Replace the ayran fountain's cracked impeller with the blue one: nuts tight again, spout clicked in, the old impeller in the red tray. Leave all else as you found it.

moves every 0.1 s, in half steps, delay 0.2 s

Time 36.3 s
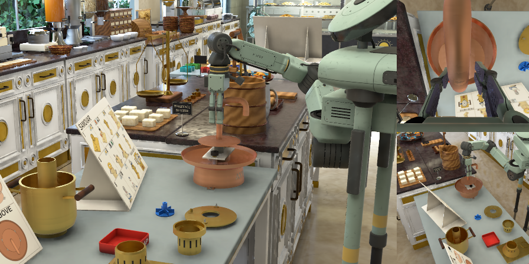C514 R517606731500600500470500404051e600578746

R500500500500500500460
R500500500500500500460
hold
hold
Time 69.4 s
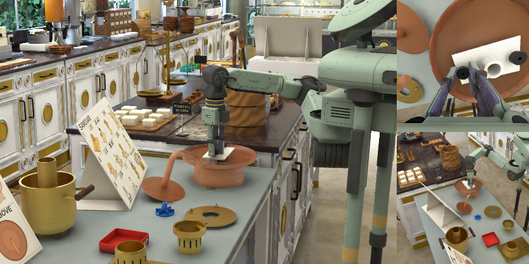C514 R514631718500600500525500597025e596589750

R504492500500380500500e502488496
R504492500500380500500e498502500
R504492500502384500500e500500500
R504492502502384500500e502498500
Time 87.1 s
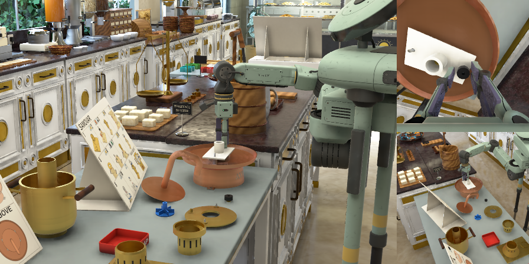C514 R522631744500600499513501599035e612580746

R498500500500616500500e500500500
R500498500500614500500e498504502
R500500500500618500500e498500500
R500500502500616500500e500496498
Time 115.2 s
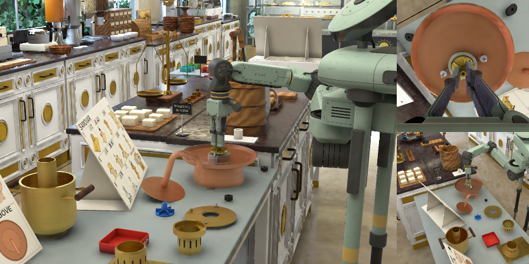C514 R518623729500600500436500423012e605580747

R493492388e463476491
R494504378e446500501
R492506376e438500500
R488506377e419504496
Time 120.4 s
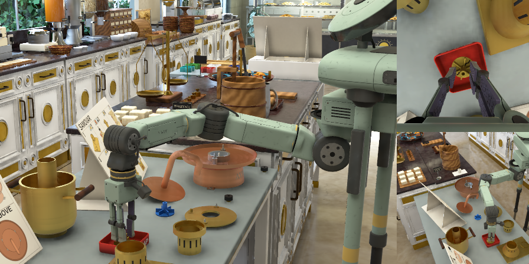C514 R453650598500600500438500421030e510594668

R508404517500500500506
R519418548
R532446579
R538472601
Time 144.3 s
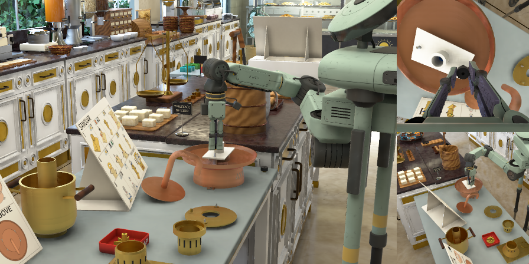C514 R514626718500600500513500401025e595589750

R500518498
R500518500
hold
R500504500
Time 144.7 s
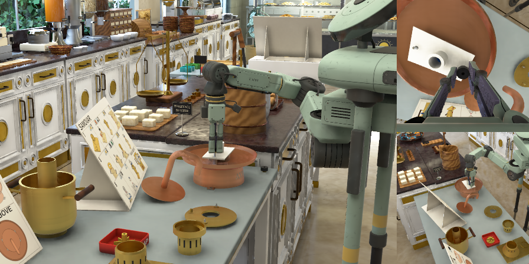C514 R514629718500600500513500401025e595591750

hold
hold
R500504500500550500500e509476493
R500508500500600500500
R500504500500614500500
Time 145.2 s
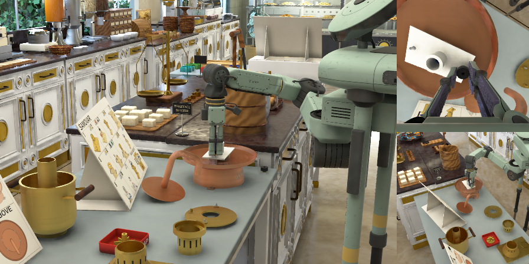C514 R514630718500600500507500400025e596589750

R500504500500616500500
R500504500500616500500e509476491
R500504500500618500500e506490495
R500504498500616500500e504498500
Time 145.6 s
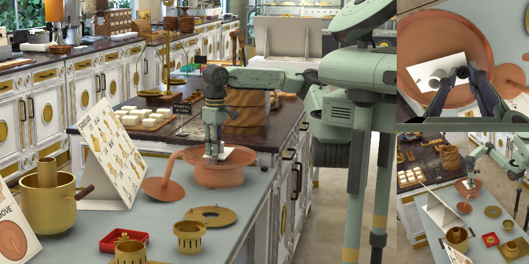C514 R514631718500600500421500439025e599580747

R502504498500618502500e502504502
R502504498500618502500e504498500
R500504498500616500500e500504502
R500504498500618500500e498510504
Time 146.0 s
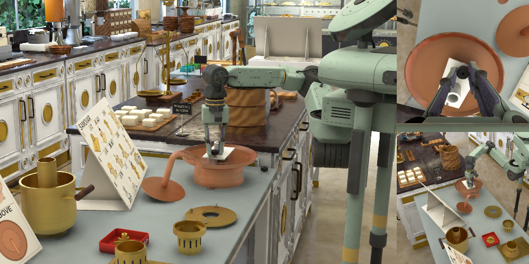C514 R514631718500600500401500512025e599579747

R500504498500616502500e502504502
R500504498500618500500e500506502
R500504498500616500500e502496498
R500504498500618500500e500500500
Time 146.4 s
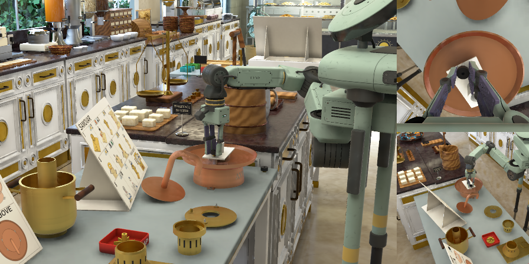C514 R514631718500600500448500585025e599580747

R500504498500618500500e500502502
R500504498500620500500e500500500
R500504498500618500500e498510504
R500504498500616500500e500504502
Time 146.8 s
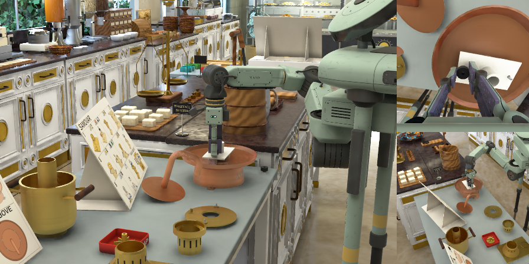C514 R514631718500600500535500594025e599580747

R500504498500618500500e498506502
R500504498500618500500e498504500
R500504498500620500500e500498498
R500504498500618500500e498504502
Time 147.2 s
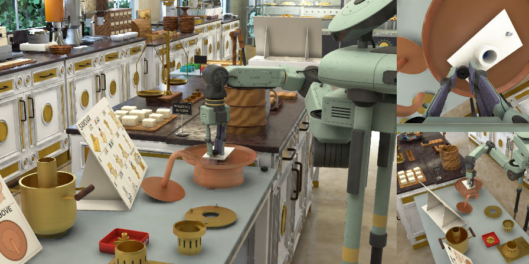C514 R514631718500600500595500532025e599581747

R500504498500612500500e500498500
R500504498500590500500
R500504498500560500510
R500504498500532500509
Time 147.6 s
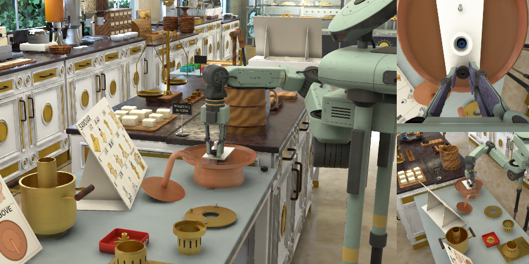C514 R514631718500600500586500450025e599578746

R498502500500504500500
R500498500500454500500
R500498500500406500500
R500500500500388500500e484554522
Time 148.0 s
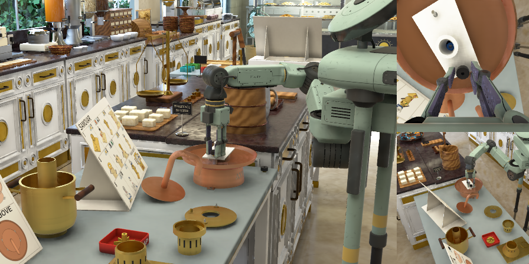C514 R514631718500600500579500438034e599578746

R500502500500382500500
R500502498500384500500e489534511
R500500498500382500500e494512503
R500500500502384500500e498502500
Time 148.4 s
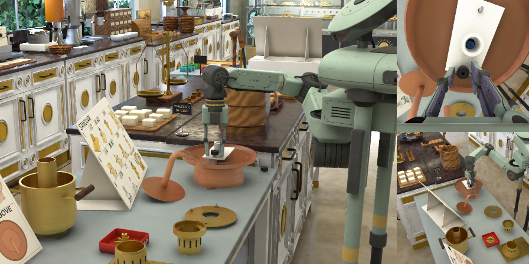C514 R514631718500600500598500519034e596589750

R500500500500382500500e498502500
R500500500500384500500e502494498
R500500500500384500500e500500500
R502500500500384500500e504496500
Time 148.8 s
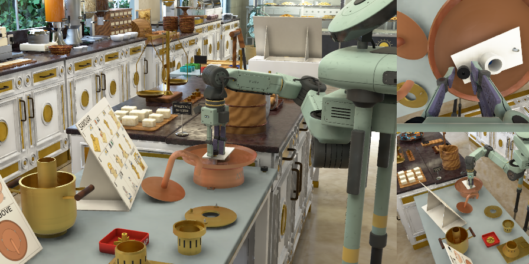C514 R514631718500600500546500589034e596589750

R502500500500382500500e498506502
R502500500500384500500e500500500
R500502500500384500500e498498498
R500500502500384500500e498498498
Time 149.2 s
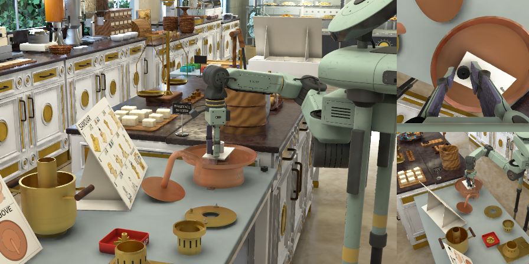C514 R514631717500600500460500592034e596589750

R500500500500384500500e498502500
R500500500500382500500e500500500
R500500500500382500500e502494498
R500500502500384500500e500502500
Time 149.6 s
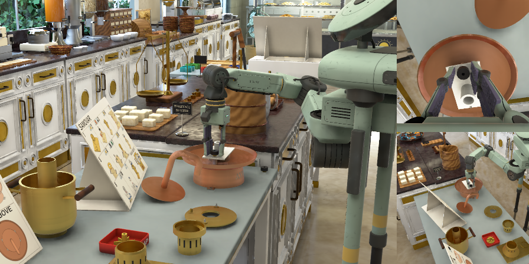C514 R514631718500600500403500526034e596589750

R500500502500382500500e502498500
R500500502500384500500e498506502
R500500500500386500500e500498500
R498500500500396500500e498500500
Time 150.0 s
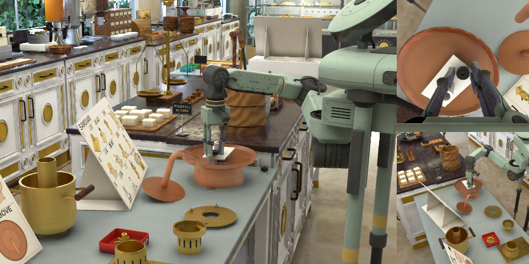C514 R514631718500600500420500440034e596589750

R500500500500414500466
R500500500500450500500
R500500500500494500500
R500500500502548500500
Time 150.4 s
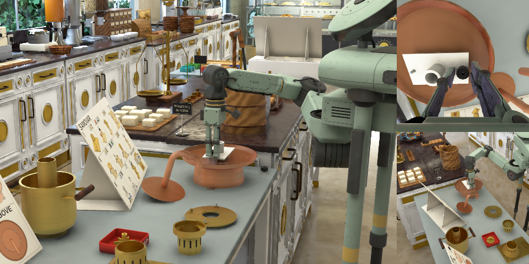C514 R514631718500600500478500402033e596591751

R500500500500594500500
R500500500500612500500e517452484
R500500498500616500500
R502500498500618500500e507470487
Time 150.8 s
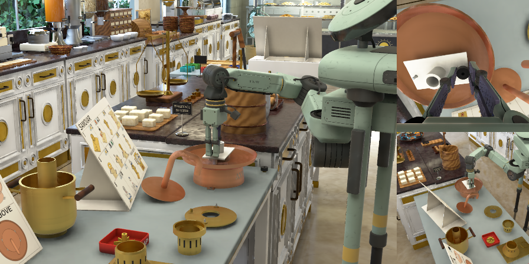C514 R514631718500600500438500422025e598585749

R502500498500618500500e503482492
R502500498500618500500e500500500
R500500498500620500500e500500500
R500500498500618500500e500498500
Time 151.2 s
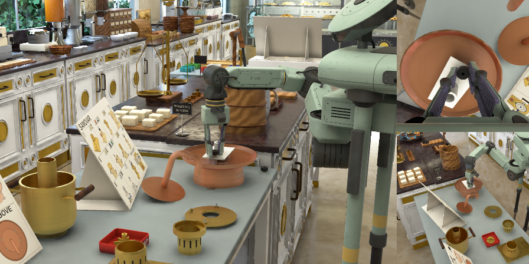C514 R514631718500600500400500499024e599580747

R500500498500616500500e498508504
R500500498500618500500e500502502
R500500498500618500500e500502500
R500500498500618500500e500502500
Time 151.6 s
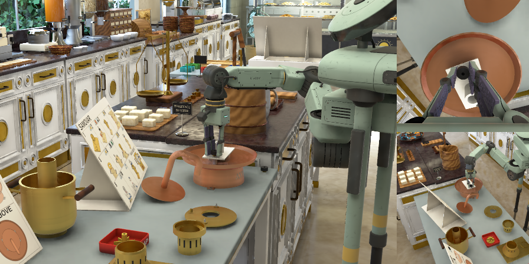C514 R514631718500600500437500578024e599580747

R500500498500618500500e500498500
R500500498500618500500e500502502
R500500498500616500500e502496498
R500500498500620500500e500502500
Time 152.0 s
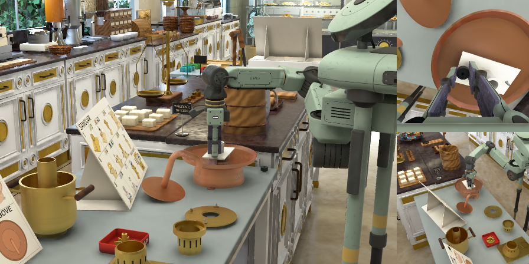C514 R514631718500600500521500598024e599580747

R500500498500616500500e496510504
R500500498500618500500e498502502
R500500498500618500500e498504502
R500500498500618500500e500498498
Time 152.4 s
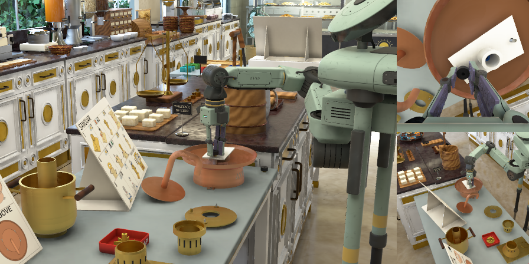C514 R514631718500600500594500534024e599581747

R500500498500616500500e498502500
R500500498500602500500
R500500498500584500510e505476489
R500500498500552500500
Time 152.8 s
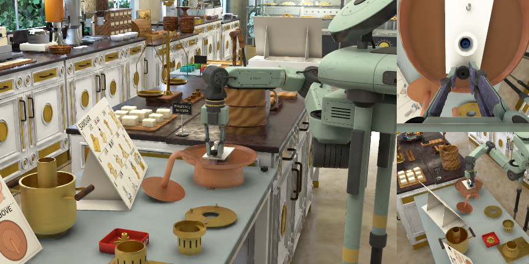C514 R514631718500600500588500452024e599579747

R500500498500520500500
hold
hold
hold
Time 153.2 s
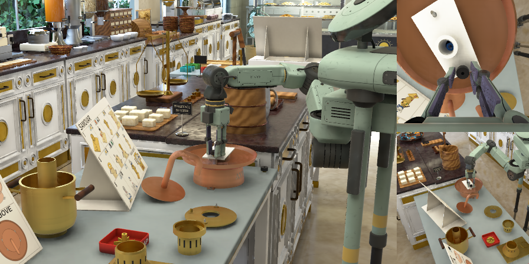C514 R514631718500600500573500432035e600577745

hold
R500500500500450500500
R498500500500400500500
R498500500500384500500
R500500500500386500500e484550518
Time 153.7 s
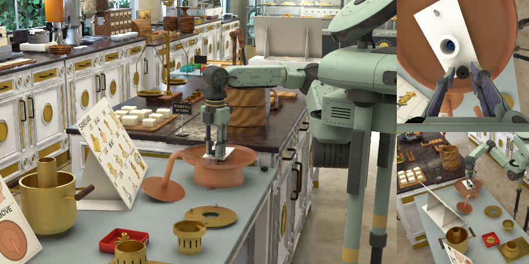C514 R514631718500600500593500464035e598582747

R500500498500384500500e487538513
R500502498500382500500e494514505
R500500500502380500500e502492498
R502500500502384500500e500502500
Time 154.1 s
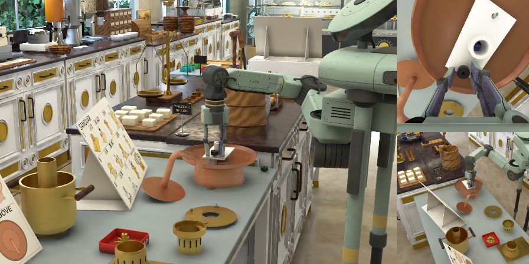C514 R514631718500600499592500540035e596589750

R502500500500384500500e500502500
R500500500500384500500e500504502
R500500500500380500500e502492498
R500500500500380500500
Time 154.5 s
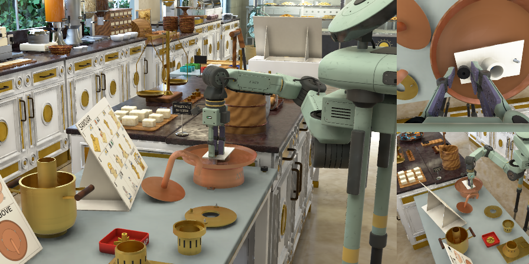C514 R514631718500600500516500599035e596589750

R502500500500382500500e500502500
R502500500500384498500e500494498
R502500500500384500500e502494498
R500500502500384500500e504494498
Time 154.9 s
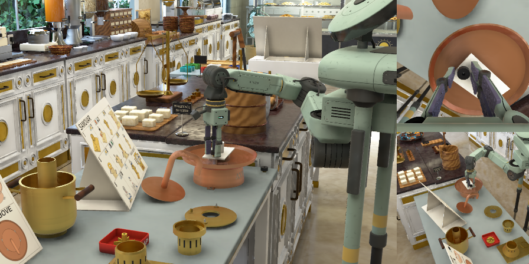C514 R514631718500600500440500580035e596589750

R500500502500384500500e500502500
R500500500500384500500e498502500
R498500500500382500500e498504502
R500500502500382500500e502494498
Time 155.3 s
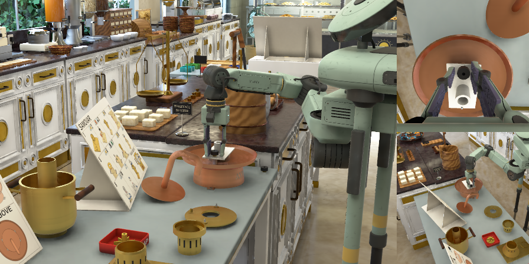C514 R514631718500600500400500494035e597589750

R500500502500384500500e498504500
R500500500500384500500e498500500
R498500500500396500500e496502500
R500500500500412500465
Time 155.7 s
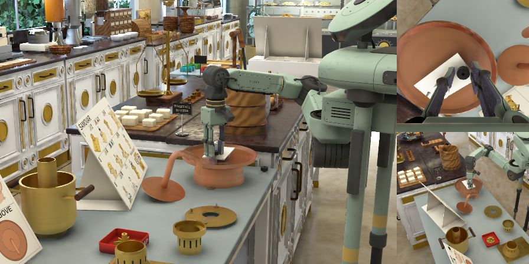C514 R514631718500600500442500418035e597589750

R500500500500450500500
R500500500500494500500
R500500500500548500500
R500500500500592500500
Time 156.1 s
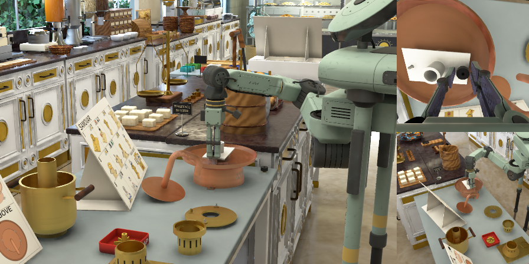C514 R514631718500600500479500402027e596592751

R500500500500610500500e515452485
R502500500500614500500
R502500498500616500500e505470487
R502500498500618500500e503482492
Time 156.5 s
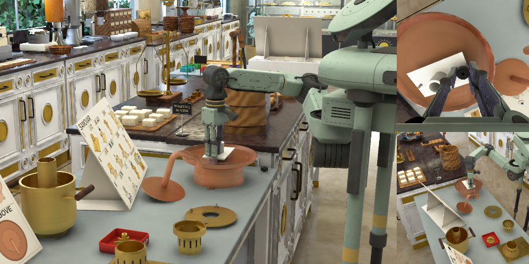C514 R514631718500600500422500437025e599582748

R500500498500618500500e500498500
R502500498500616500500e500500500
R500502498500618500500e500500500
R500502498500618500500e500500500
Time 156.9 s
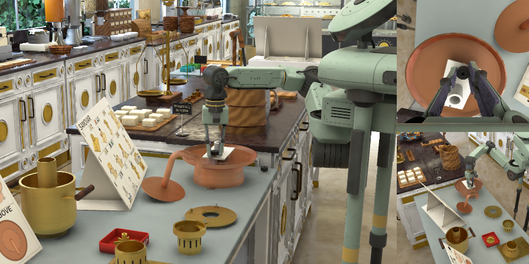C514 R514631718500600500402500522024e599580747

R500502498500616500500e502502502
R500502498500618500500e498508504
R500502498500616500500e500504502
R500502498500616500500e502498500
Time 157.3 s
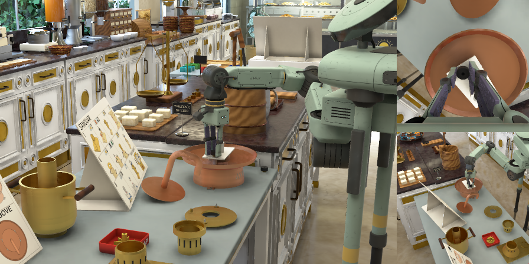C514 R514631718500600500456500590024e599581747

R500502498500618500500e500504502
R500502498500618500500e504498500
R500500498500616500500e500502500
R500500498500618500500e500500500
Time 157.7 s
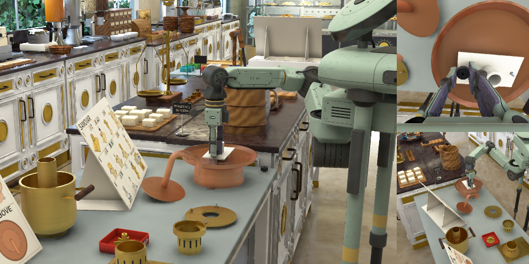C514 R514632718500600500543500590024e599580747

R500500498500614500500e500500500
R500500498500618500500e496502500
R500500498500616500500e498502500
R500500498500614500500e496506502
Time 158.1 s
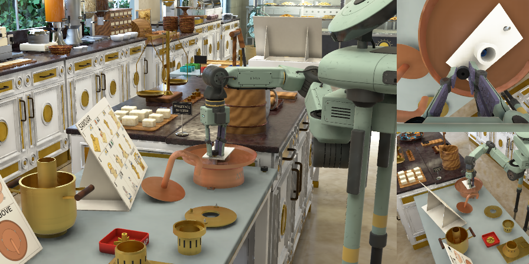C514 R514632718500600500597500523024e599580747

R500500498500602500500e500494498
R500500498500584500510
R500500498500550500500
R500500498500512500500
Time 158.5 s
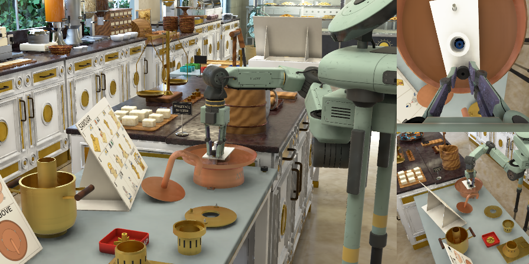C514 R514632718500600500579500439024e600578746

R500500500500454500500
R500500500500406500500e486548519
R498500500500386500500
R498500500500382500500
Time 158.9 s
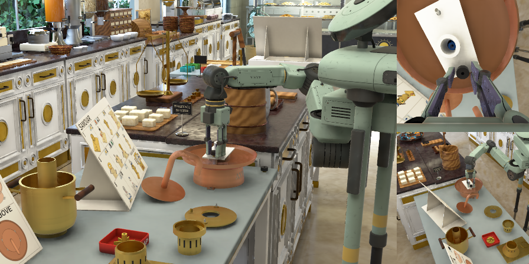C514 R514632718500600500588500453035e599582748

R500500498502384500500e489528509
R500500498502382500500e494512505
R500500500500384500500e502498500
R502502500500382500500e500502500
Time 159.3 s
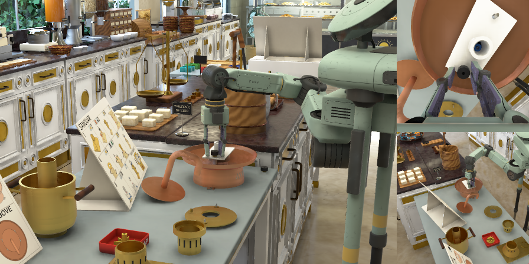C514 R514631718500600500587500550035e596589750

R502502500500384500500e502500500
R500500500500382500500e498502500
R500500500500384500500e502494498
R500500500500384500500
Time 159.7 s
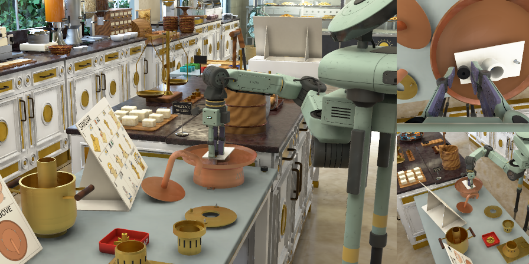C514 R514632718500600500526500597035e596589750

R502500500500384500500e500500500
R502500500500384500500e502494498
R502498500500384500500e500496498
R500500502500382500500e502494498
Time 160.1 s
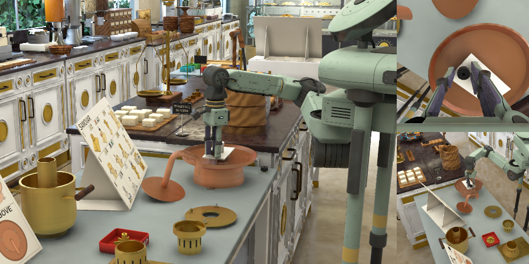C514 R514632718500600500441500581035e597589750

R500500502500384500500e500500500
R500500500500382500500e498502500
R498500500500384500500e498502500
R500500502500384500500e502494498
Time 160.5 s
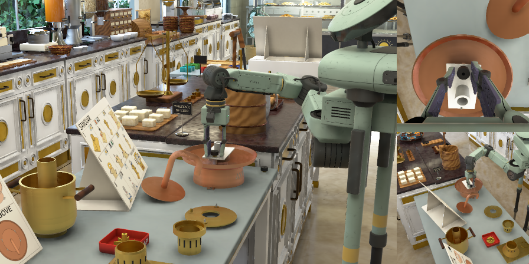C514 R514632718500600500400500504035e597589750

R500500502500380500500e498506502
R500500500500386500500e500500500
R498502500500396500500e498500500
R500500500502414500465
